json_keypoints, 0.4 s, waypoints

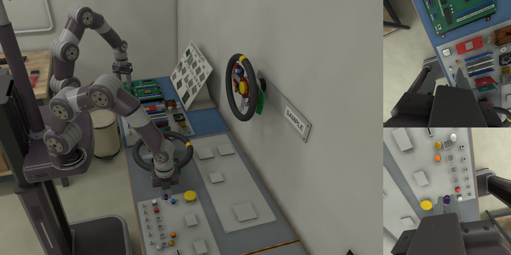R 394 -375 997, 1 0 -100, -100 10 -1, 16. L 333 392 1063, 1 0 -100, 87 -50 0, 46. Base. Camera 247 -1178 1951, 23 76 -61, 96 -28 2
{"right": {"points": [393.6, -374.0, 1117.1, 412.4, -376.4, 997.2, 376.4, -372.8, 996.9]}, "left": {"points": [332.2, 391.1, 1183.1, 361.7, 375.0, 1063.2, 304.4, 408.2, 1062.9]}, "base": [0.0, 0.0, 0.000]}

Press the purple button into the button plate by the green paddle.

{"right": {"points": [405.6, -210.4, 1155.8, 415.9, -213.2, 1035.8, 396.9, -206.7, 1035.7]}, "left": {"points": [332.5, 391.8, 1182.8, 362.1, 375.6, 1063.0, 304.8, 408.8, 1062.6]}, "base": [0.2, -0.2, 0.000]}
